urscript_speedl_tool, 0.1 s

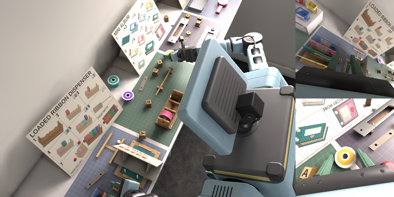R 128 1218 1124, -45 64 62, 82 2 57, 72. L -138 1004 264, -61 68 41, 28 -30 91, 36. Base. Camera 1235, -1 84 55, 100 1 0

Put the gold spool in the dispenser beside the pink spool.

speedl(in_tool([-0.005, -0.003, 0.007, 0.00, 0.00, 0.00]), a=5) # right
rq_move(199) # right
speedl(in_tool([0.000, 0.000, 0.000, 0.00, 0.00, 0.00]), a=5) # left
rq_move(173) # left
set_base([0.000, 0.000, 0.00])
